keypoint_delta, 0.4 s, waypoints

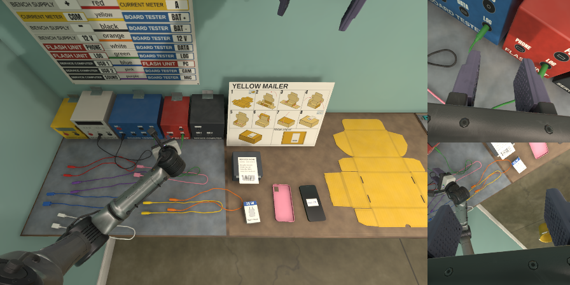R 172 180 355, 0 100 0, 90 0 -43, 94. L -208 697 382, -38 54 75, 90 1 45, 40. Base. Camera 823, 0 88 48, 100 0 0

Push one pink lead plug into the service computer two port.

R500500500 L478508483412500463446500421 B500500500
